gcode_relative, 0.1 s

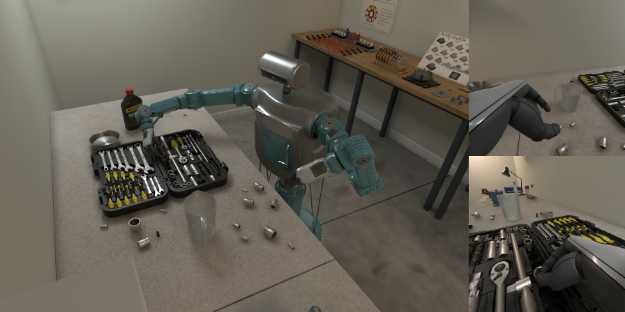R 605 -309 901, -36 53 -77, 87 50 -5, 0, tips 16 38 124, 16 56 125, 7 44 74. L 519 394 1143, -6 -61 -79, -100 9 0, 17, tips 15 -24 124, 15 -70 126, 7 -43 74. Base. Camera 1190 894 1807, -53 -62 -57, -76 65 1

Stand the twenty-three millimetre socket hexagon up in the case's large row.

T1 G91 G1 X-0.5 Y-2.4 Z8.2 A0.0 B0.0 C0.0 S0.3
T2 G91 G1 X0.0 Y0.0 Z0.0 A0.0 B0.0 C0.0 S16.2
